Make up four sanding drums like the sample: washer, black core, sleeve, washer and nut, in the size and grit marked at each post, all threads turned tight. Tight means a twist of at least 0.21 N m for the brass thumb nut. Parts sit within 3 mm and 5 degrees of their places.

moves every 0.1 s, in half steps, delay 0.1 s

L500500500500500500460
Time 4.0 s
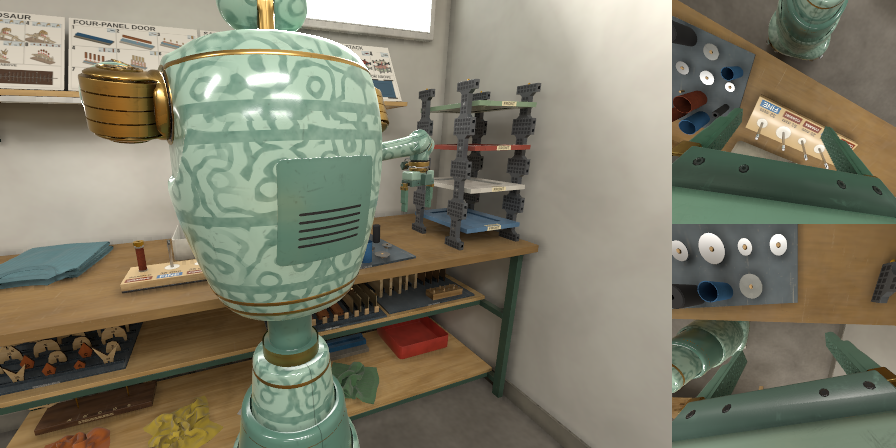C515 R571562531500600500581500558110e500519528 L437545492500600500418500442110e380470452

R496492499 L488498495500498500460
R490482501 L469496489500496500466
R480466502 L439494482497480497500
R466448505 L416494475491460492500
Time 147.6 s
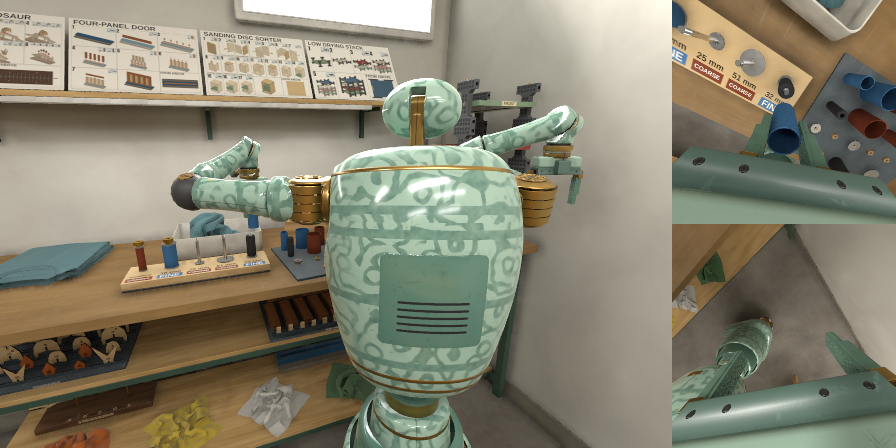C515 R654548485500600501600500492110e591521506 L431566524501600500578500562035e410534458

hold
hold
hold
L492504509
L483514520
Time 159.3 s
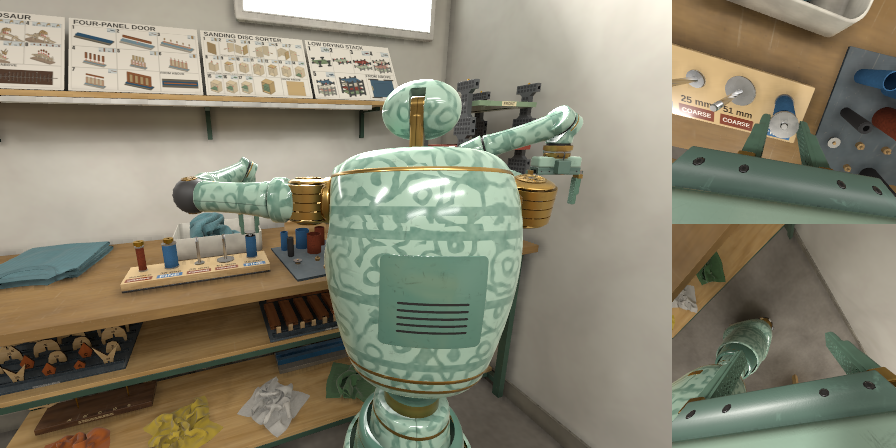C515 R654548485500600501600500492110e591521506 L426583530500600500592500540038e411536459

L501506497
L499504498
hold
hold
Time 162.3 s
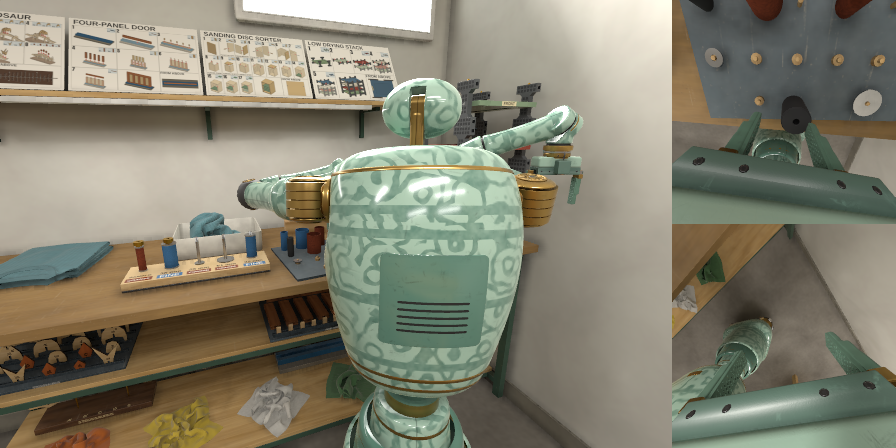C515 R655549485501600501600500492110e591521506 L509586521499600500598501522062e441545502

L514508498
L506504500
hold
hold
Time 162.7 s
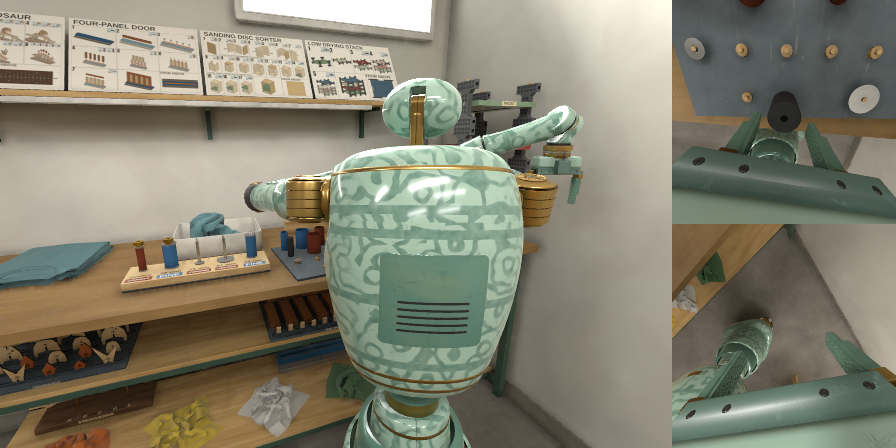C515 R654549485500600501600500492110e591521506 L512588521500600500598500522062e442546503

hold
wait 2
L499514498
L499530498
L499546498
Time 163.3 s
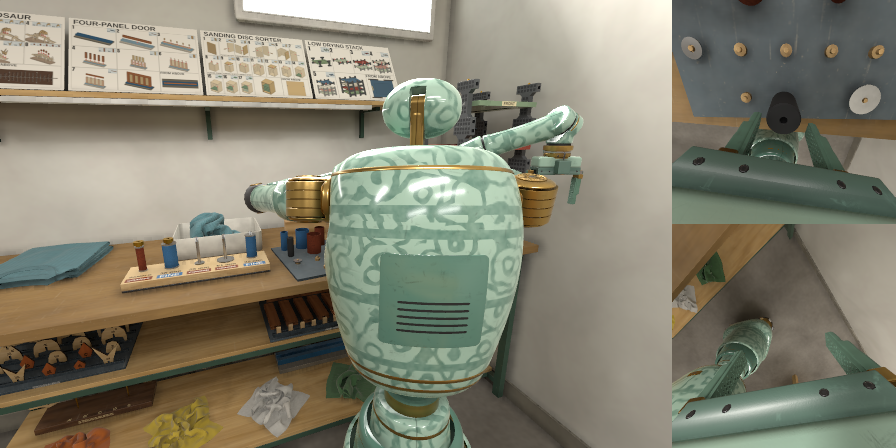C515 R655549485500600501600500492110e591521506 L512591520500600500598500522062e442548503

L500550500
L500542500
L500526500
L499514498
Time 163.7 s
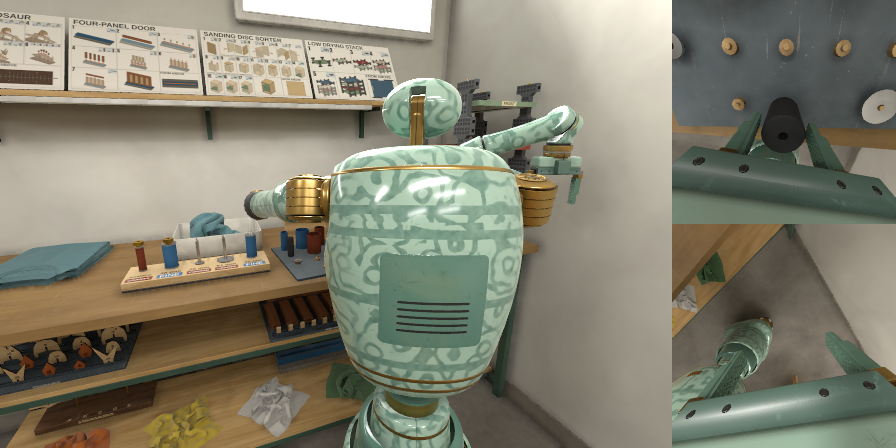C515 R654549485500600501600500492110e591521506 L512600521500600499598500522062e442552501

L499506498500500500481
hold
hold
hold
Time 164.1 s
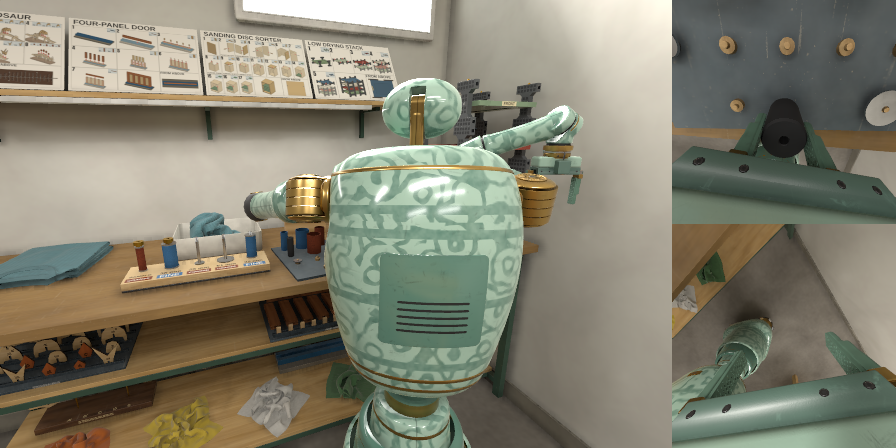C515 R654549485500600501600500492110e591521506 L512601521500600499598500522049e442553501

L502496499500500500491
L502482499
L500458500
L499420498
L497390499
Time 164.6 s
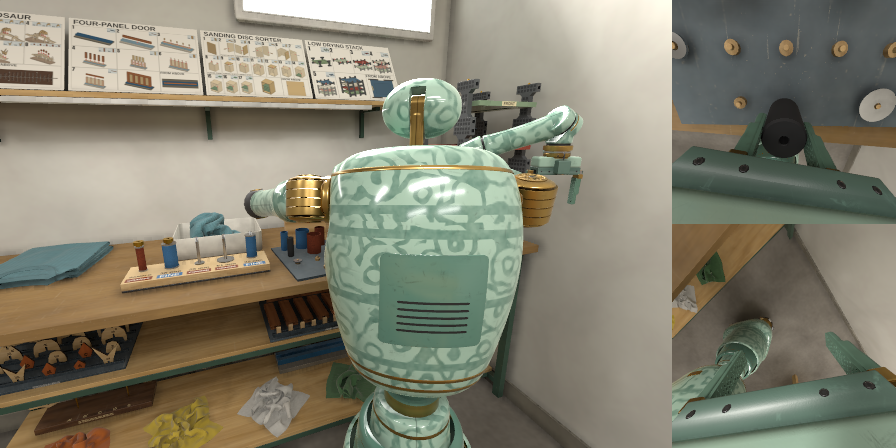C515 R654549485500600501600500492110e591521506 L512592521500600500598500522049e442548502

L485386499
L466398500500498500500
L427424503500494500500
L394448503500492500500
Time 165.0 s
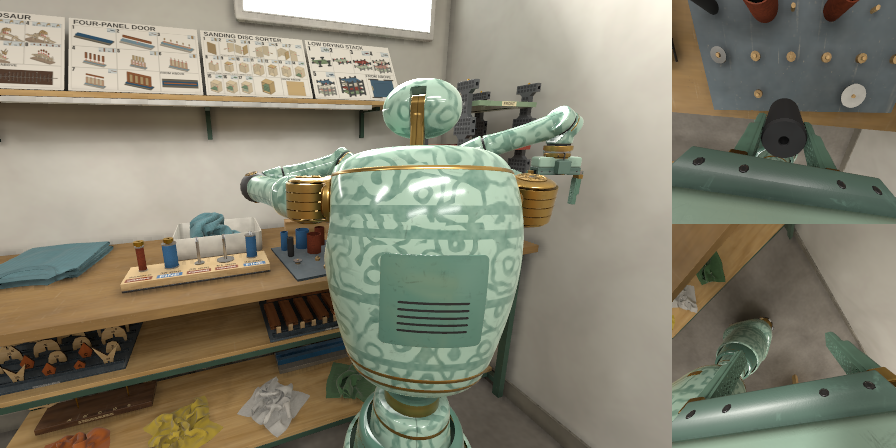C515 R655549485500600501600500492110e591521506 L504572521500600500597500523049e437536500

L375466497500490500500
L370474488500490500500
L369482479500490500500
L371490471499490503500
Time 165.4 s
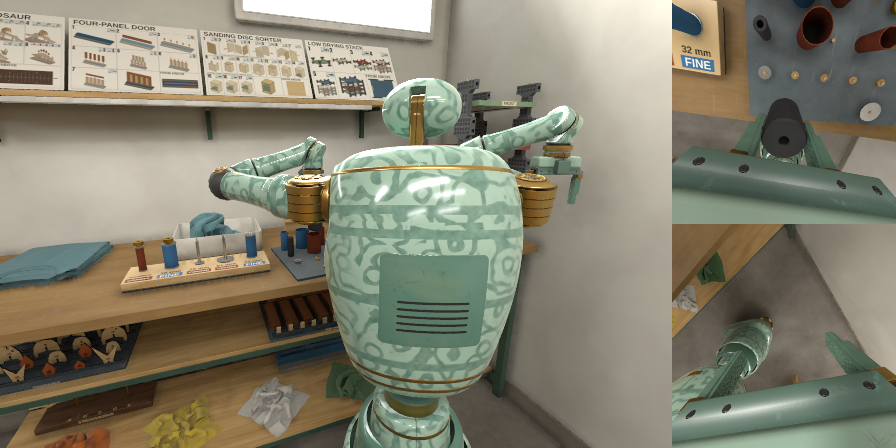C515 R654549485500600501600500492110e591521506 L478567519501600500595499530049e419532480

L371494466499490503500
L370498462501490502500
L371500460501490502500
L371500458499490503500
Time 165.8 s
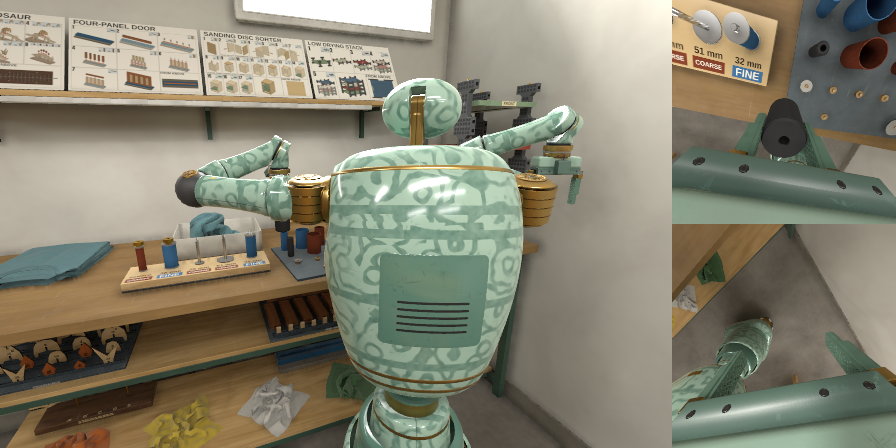C515 R654548485500600501600500492110e591521506 L451566511501600500593499537049e410533455

L373498457499490503500
L374498455501490502500
L375498452501490502500
L374500450499488503500e503502425
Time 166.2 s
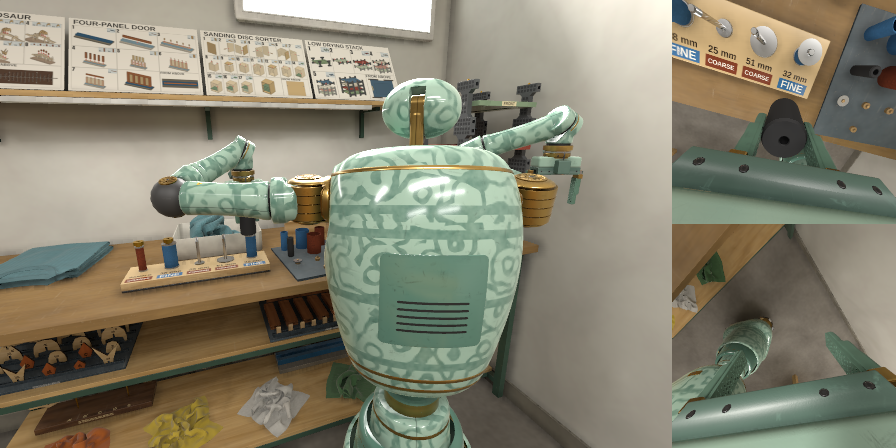C515 R654548485500600501600500492110e591521506 L425566502501600501590499543049e408534435

L373500453499488503500
L373498457499490503500
L378498462499494503500
L390498466501496502500
